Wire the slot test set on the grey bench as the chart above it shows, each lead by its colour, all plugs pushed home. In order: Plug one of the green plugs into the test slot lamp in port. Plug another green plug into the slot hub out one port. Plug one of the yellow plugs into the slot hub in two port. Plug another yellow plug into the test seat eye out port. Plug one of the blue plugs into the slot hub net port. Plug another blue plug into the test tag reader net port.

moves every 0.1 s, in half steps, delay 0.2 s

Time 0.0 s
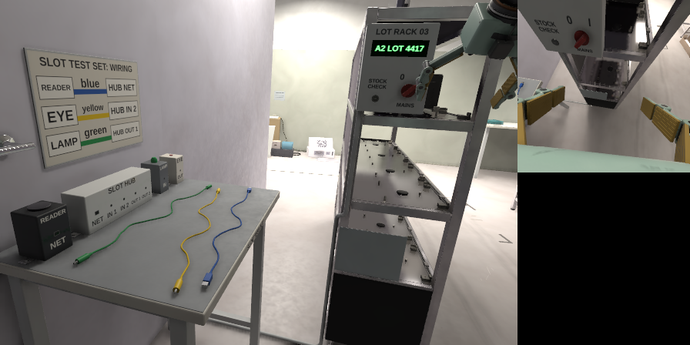C517 R635508464509579561597506479176e617356332

hold
B504500500
B514500500
B527500500
B540500500
B550500500
B557500500
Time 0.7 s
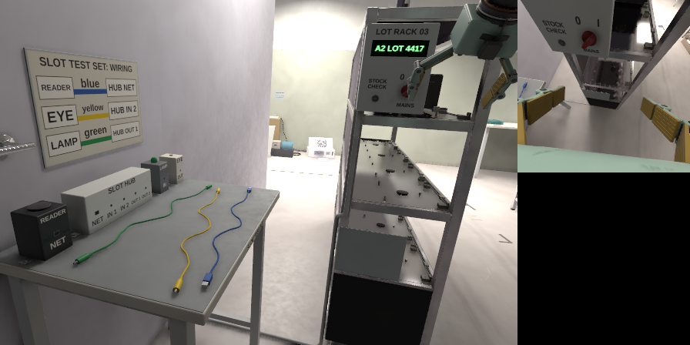C517 R625508467508579561598506479176e607356335

B559500500
B558500500
B552500500
B544500500
B533500500
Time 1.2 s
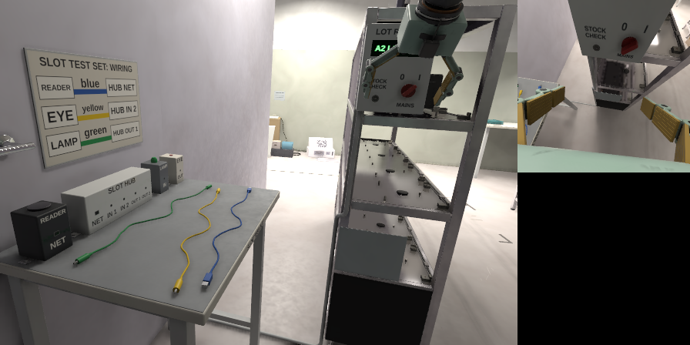C517 R596508475509579561597506478176e578356343

B520500500
hold
hold
hold
hold
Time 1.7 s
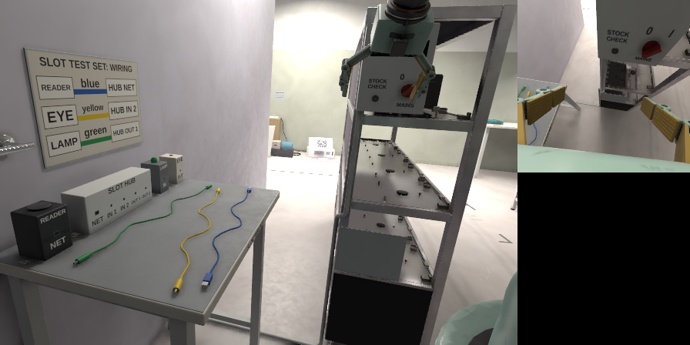C517 R587507478509579561597506478176e569356345

hold
hold
R487506504499506504460
R473512507499512510460
R456522513497520517460
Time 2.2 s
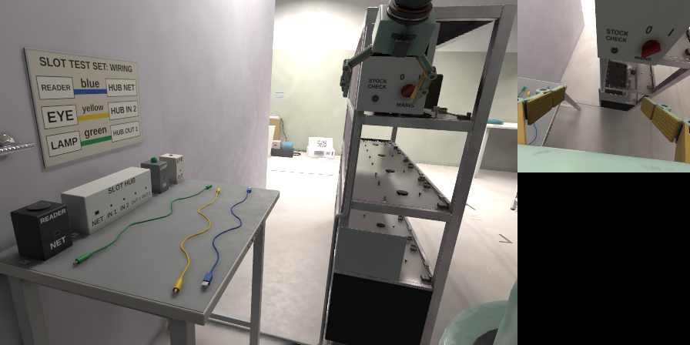C517 R586508478509579561597507477176e569356346

R444528515496526521460
R437532519497530523460
R434532519497530523460
R434532516499530521460
R435534518499530521460
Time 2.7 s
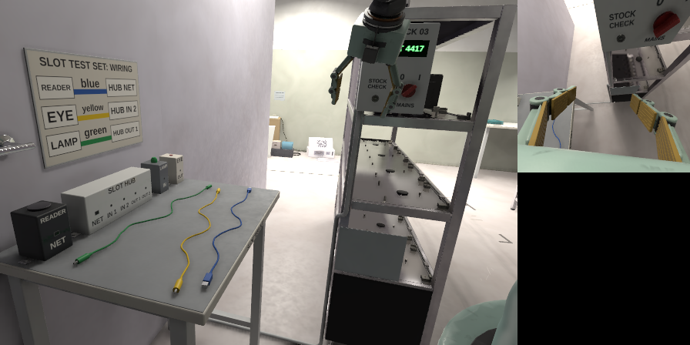C517 R572515483508582556586524454120e563359354

R435532518500530523460
R435532518499530521460
R435532518499530521460
R435532518499532521468
R437530519499532521500
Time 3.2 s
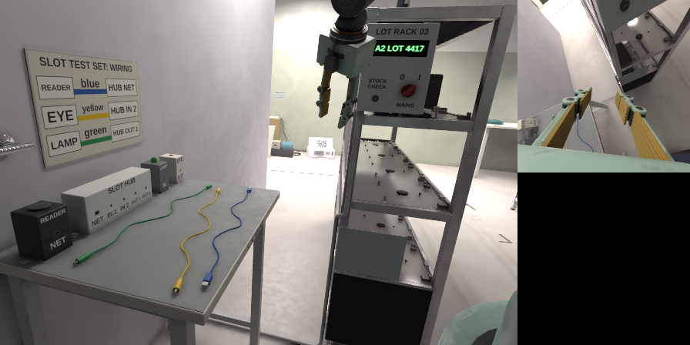C517 R554523488508585553563537431048e554364364

R434532519500532520500
R437530519500532520500
R437530519500532520500
R438528520502532518500
R435530518503532517500
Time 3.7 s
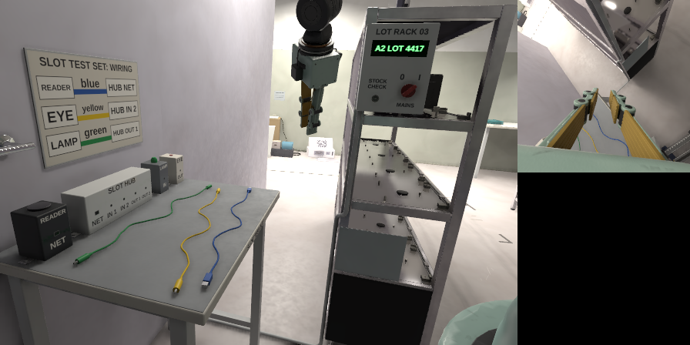C517 R537532493509587549531545416030e544371373

R437530519504532518500
R439530519504534518500
R438530520504534518500
R437530519503532517500
R438528518504532518500
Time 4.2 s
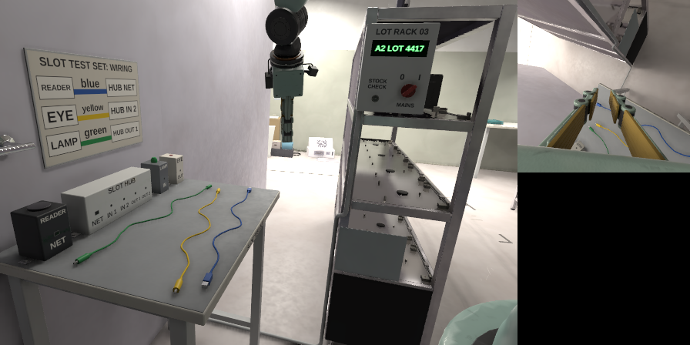C517 R520540498511587548495549413030e533379381

R438528518506532517500
R439528519506534517500
R439528519506534517500
R439528519509532517500
R438528518509532517500
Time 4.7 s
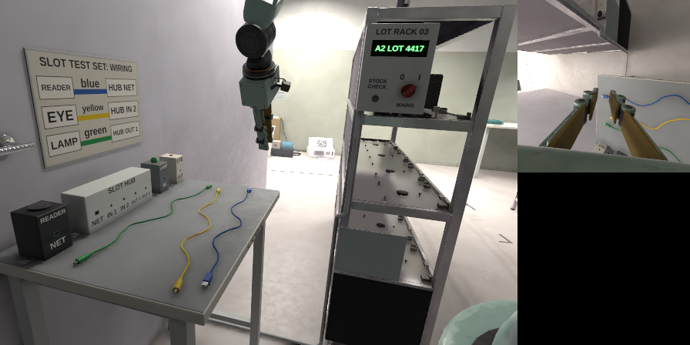C517 R504548503513587548460549422030e522387388

R439528519509532517500
R441528517509532517500
R441528517509532517500
R442528519509532517500
R442526519510532518500
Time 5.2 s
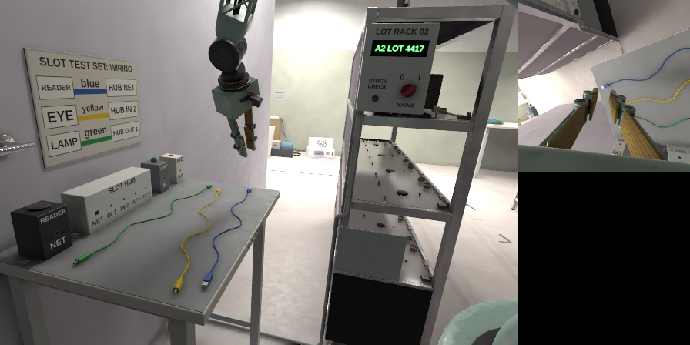C517 R488555508515586549432545442030e510397393

R441526517510532518500
R441526517511532517500
R442528519511532517500
R442526519513530518500
R444526517513530518500
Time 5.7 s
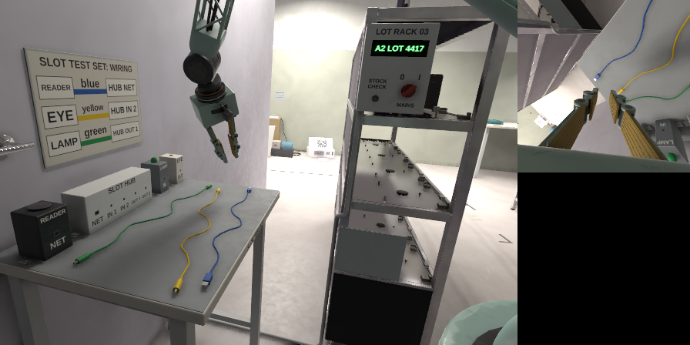C517 R472563513518584551412536471030e498407397

R444526515514530520500
R444528517514530520500
R445526516514530520500
R446528520514530520500
R454530522514530520500
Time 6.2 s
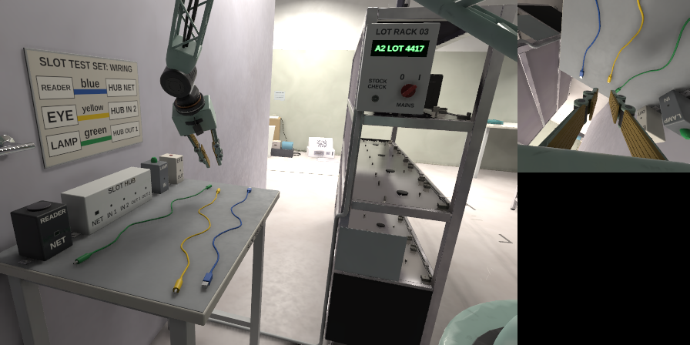C517 R457570517519582554402522502030e487419400

R461534526513528518500
R475538526513528518500
R488538527511526517500
R499528521509518511500
R503518514507510507500
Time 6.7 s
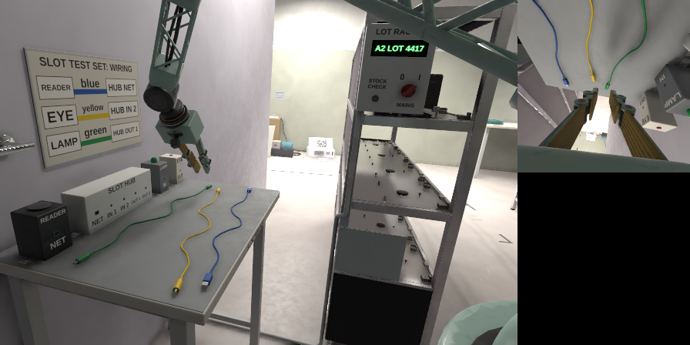C517 R449579524522579557405504531030e479432404

R503506506504504504500
hold
hold
hold
R500510508
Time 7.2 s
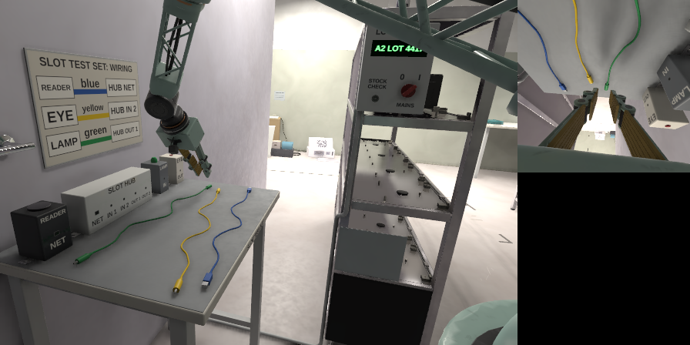C517 R449582525522579558407500536030e479435405

R502520516
R503536525500502500500
R503542531
R502546535
R505546532
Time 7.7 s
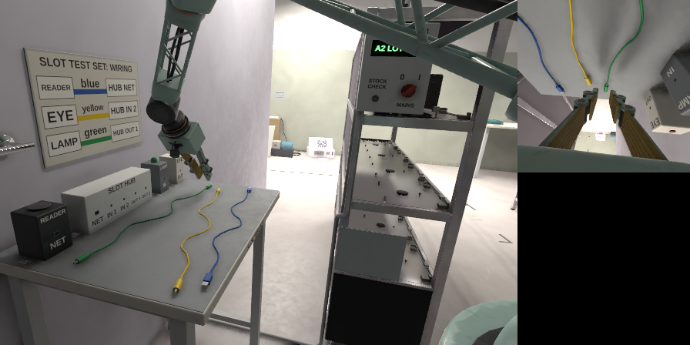C517 R449588530523579557407501537030e478442409

R506538528503500500500
R507532524
R504520516
R503512508
R501504504501500501500
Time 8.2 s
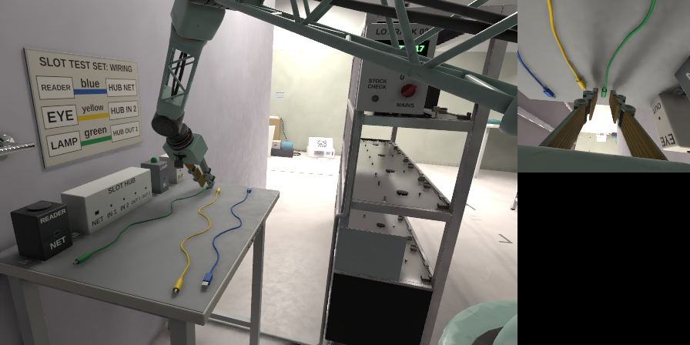C517 R451598537524579557407501538030e478453414

R500502503501500501500
hold
hold
R500500500500500500470
hold
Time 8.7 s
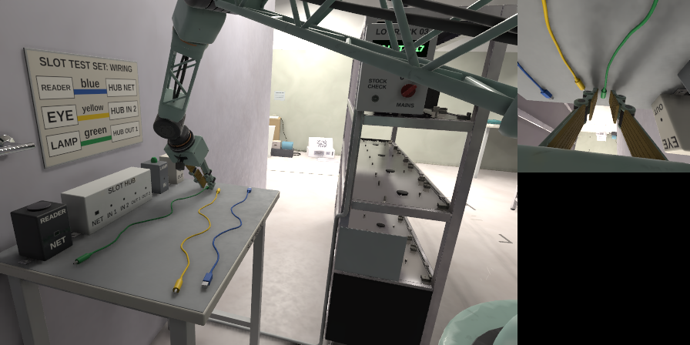C517 R451598538523578558407500537030e478454415

hold
hold
hold
hold
R500498500
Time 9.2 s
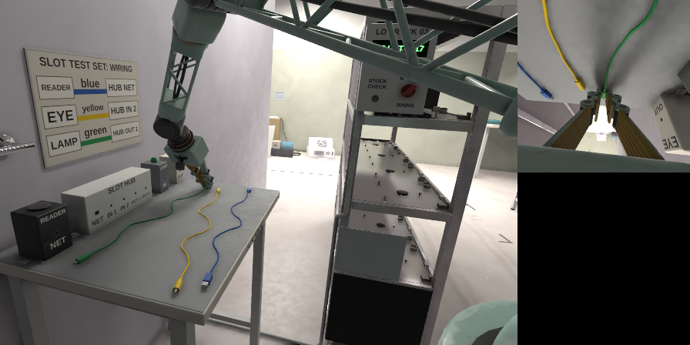C517 R451598538523578558407500538012e478454415

R500488500500496500500
R500476500500490500500
R500468500500480500500
R500466500499470499500
R501468499497464500500
R497468497496462501500
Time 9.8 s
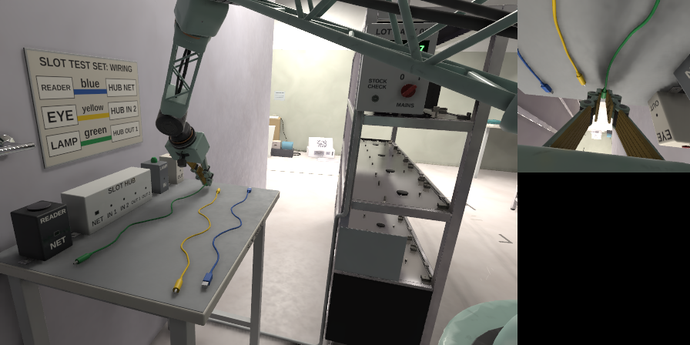C517 R451593538518578560404501527012e482446413

R494470494496462501500
R493472490496462501500
R490474485497462503500
R487478482496462501500
R484484479496462501500
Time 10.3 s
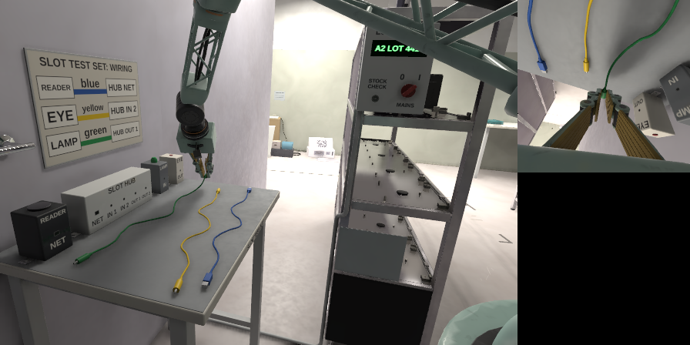C517 R450585537497578562400502493012e492433412

R483488478494462503500
R480492475496462504500
R483498472496462504500
R480500475496462504500
R481504470496462504500
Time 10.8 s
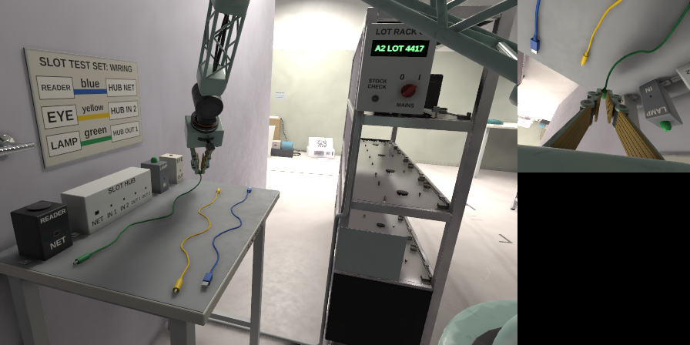C517 R445581531477580556408501461012e499426412

R479502473496462504500
R474498486499462504500
R477510478497460503500
R473506485497462506500
R473508490499462504500
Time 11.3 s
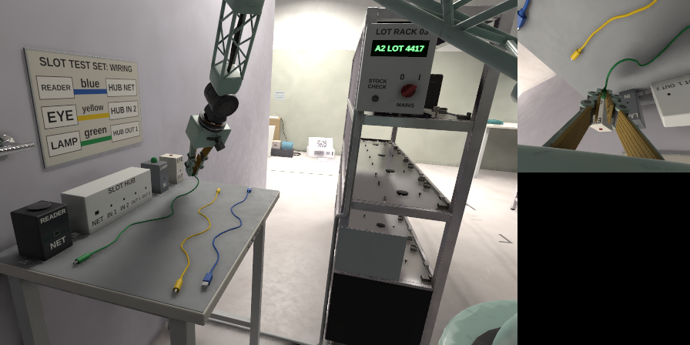C517 R439581525459580543427499432012e505427415

R472508495499460504500
R470510499501462504500
R472512500501462504500
R472512503504464504500
R476510507504468504500
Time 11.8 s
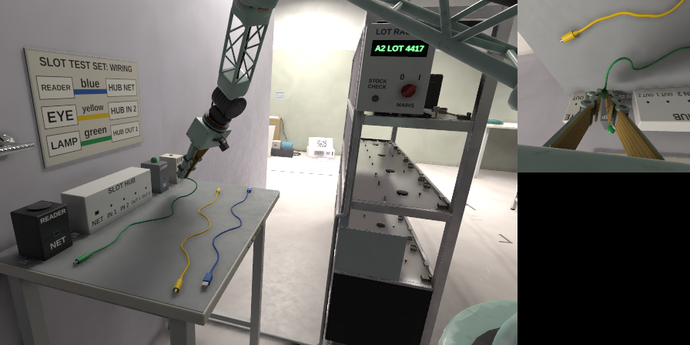C517 R431584522446580526454499411012e508435421

R479510507503480506500
R483510506501490504500
R489506503
hold
hold
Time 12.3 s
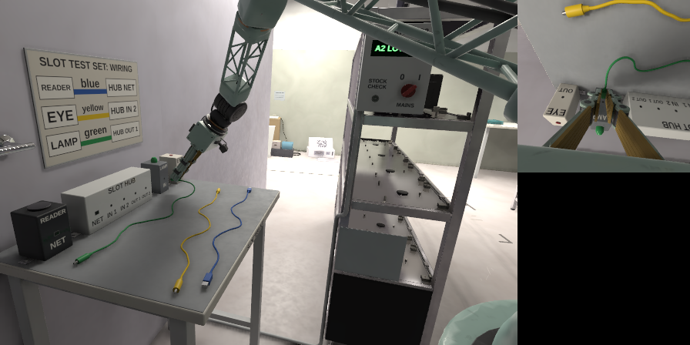C517 R426587523440578516473500404012e508444425

hold
hold
hold
R494500500
R489500500
R486500500
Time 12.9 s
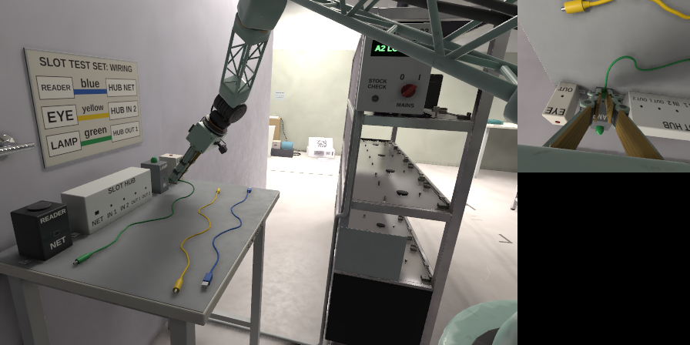C517 R426586523440578517473500404012e508444425

R487500502
R489500503
R487502504
R487500504
R489500503
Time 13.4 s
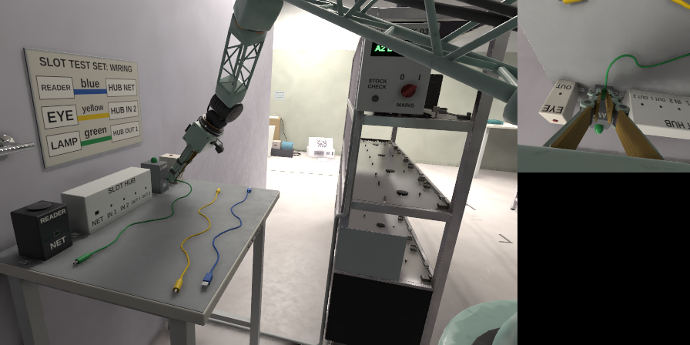C517 R422586524440578517473500404012e506445425

R487500504
R484500504501500501500
R483500506
R483500506
R483500506
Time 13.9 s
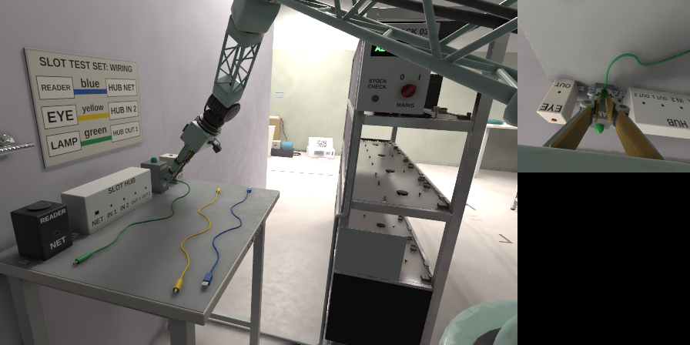C517 R420586524441579516474500404012e505447425

hold
hold
R496500501
R500500500
R500500500
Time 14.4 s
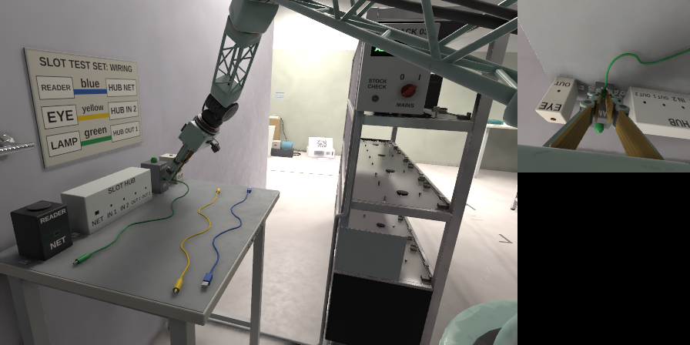C517 R419587525440579516474500404012e504447425

hold
hold
R499500499500500500518
hold
hold
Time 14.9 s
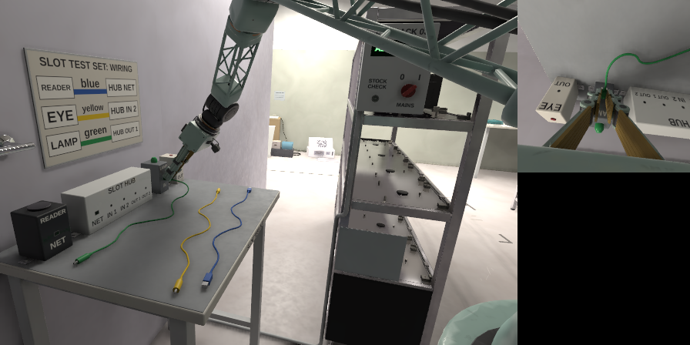C517 R419587525440578517473500404012e504446425

hold
hold
hold
R506492497500498500500
R517476491500496500500
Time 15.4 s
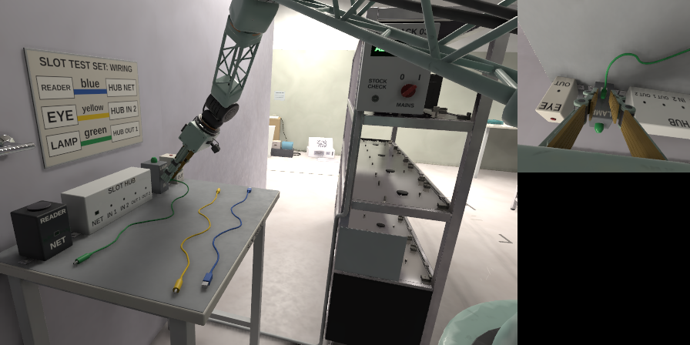C517 R419587524440578517473500404030e504446425

R521466467501488499500
R515468431503476494500
R502478407500466492500
R491490395498462490500
R484504394497460492500
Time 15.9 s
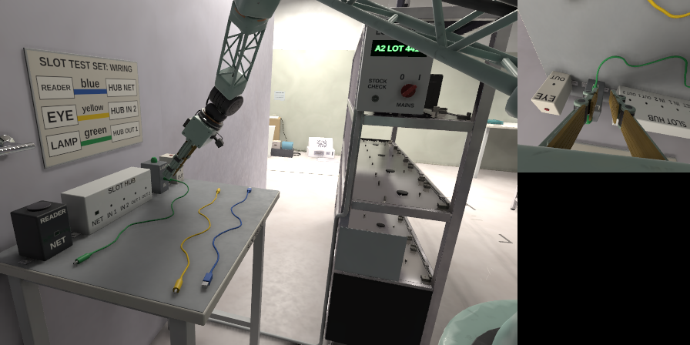C517 R423580512440580510488503401030e506435420

R476506393497458494500
R479504396497458494500
R479504396494458494500
R479504396494458494500
R481504400496458496500
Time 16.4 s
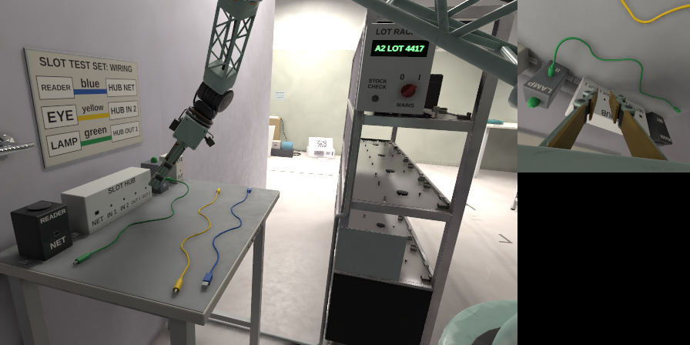C517 R417580484445583490523504403030e500429415

R481504397497458497500
R481504400496458499500
R481504400494458497500
R481504403494460497500
R481504403496460499500
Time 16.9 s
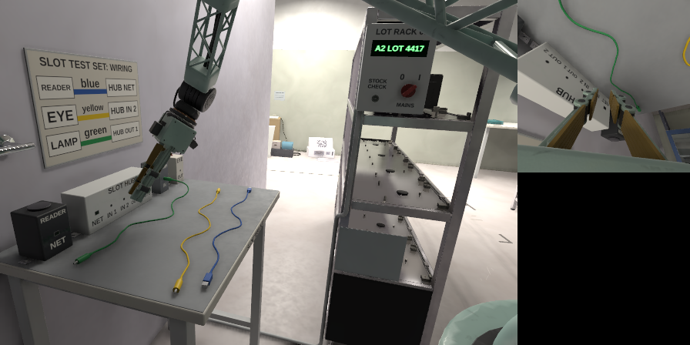C517 R412581458454584471557503418030e492427409

R481506403494458500500
R481506403494458500500
R481508405494460500500
R484516411494460500500
R484530420493462499500
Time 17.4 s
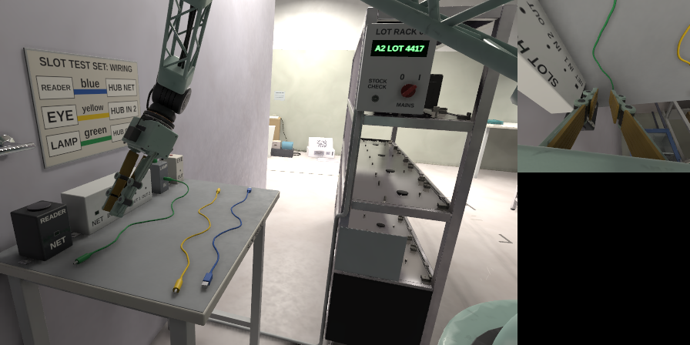C517 R407582432467583456582502442030e481427402

R484536439493470499500
R487530462494480500500
R496518482496488501500
R499510493
hold
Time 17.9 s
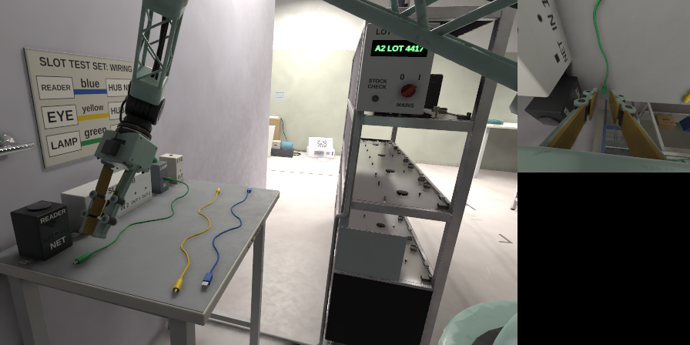C517 R404589418479582446593500463030e471434400

hold
hold
R499506496
R496514490
R493526482
R491532477
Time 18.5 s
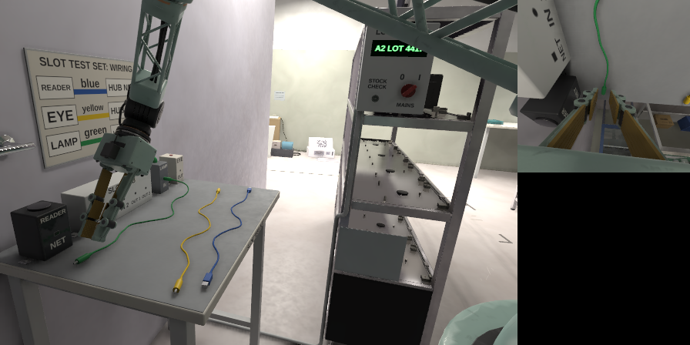C517 R403591417478581446593500464030e471435400

R493530479
R494524483500502500500
R494516489
R496510493
hold
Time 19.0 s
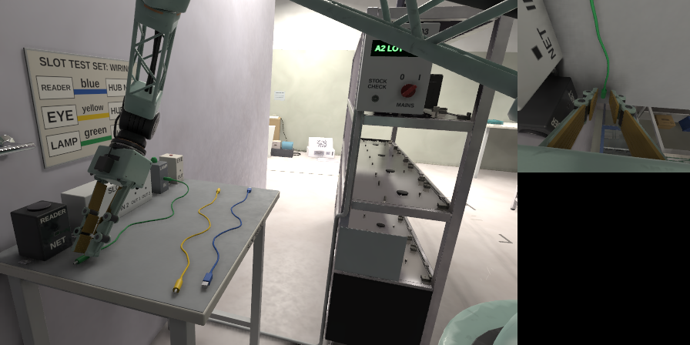C517 R401598412478581445593500463030e467439400

hold
hold
hold
R500500500500500500470
hold
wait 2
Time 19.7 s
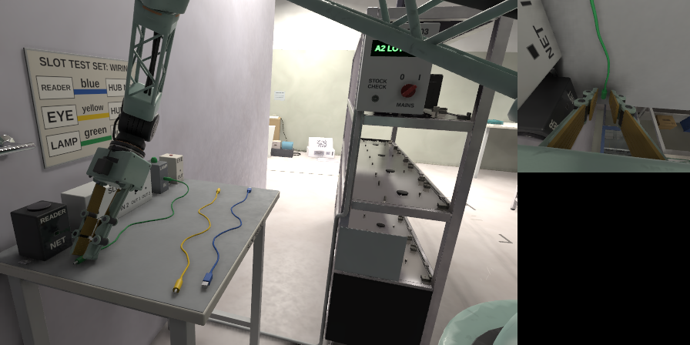C517 R401598412478581446593500463028e467439399

hold
hold
R500498500
R501482499500504500500
R503462500500510500500
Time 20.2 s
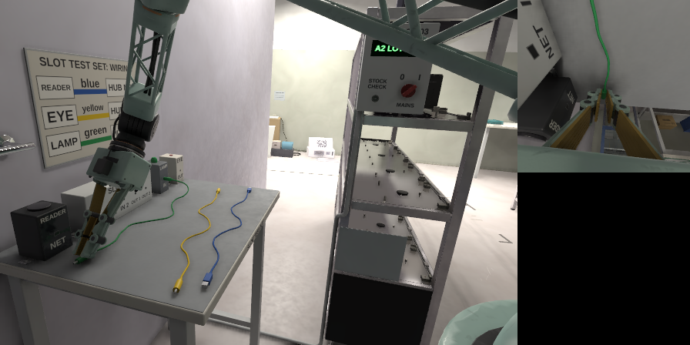C517 R401598412478581446593500463012e467439399

R507440507501522501500
R510430515501532501500
R514438534501536501500
R517460551500536500500
R522482563499536501500
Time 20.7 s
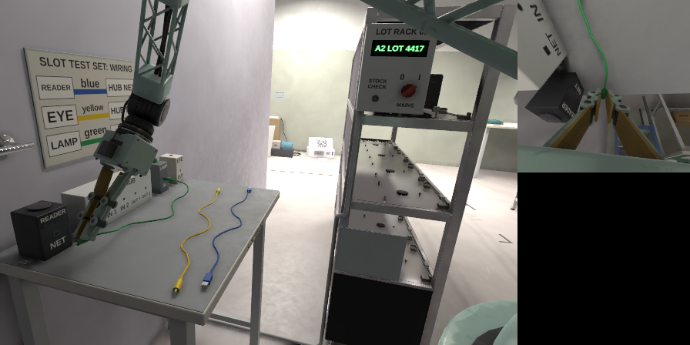C517 R403584415466582454582502443012e476423396

R523494568499538501500
R522498569500540500500
R522498569501540499500
R523498571503538500500
R525498572503538500500
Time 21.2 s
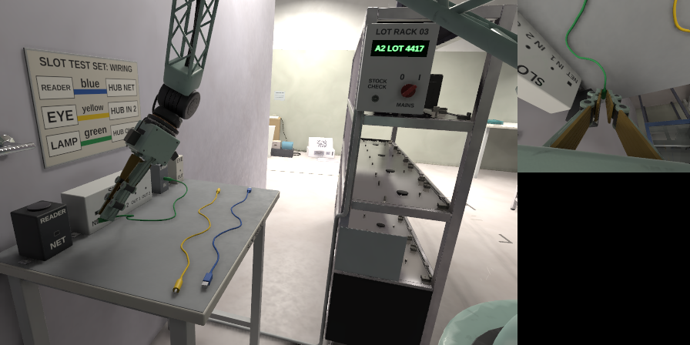C517 R409582433452581466558500418012e488419401

R525500572501538499500
R523500573501540499500
R525498575501540499500
R525498575503538500500
R525498575503538500500
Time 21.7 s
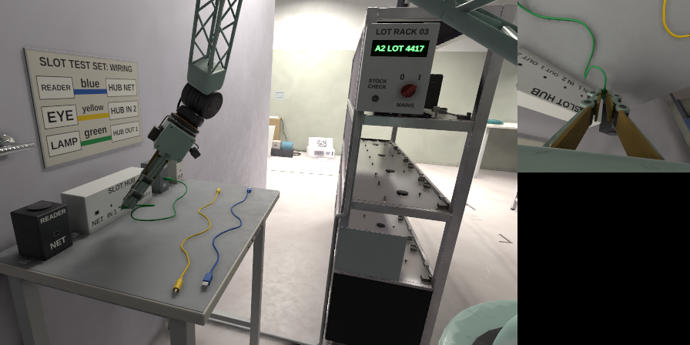C517 R416581453444581485526500403012e496417404

R525500575501540499500
R522500578501540499500
R515502579504540499500
R489514574503538500500
R464526563503534500500
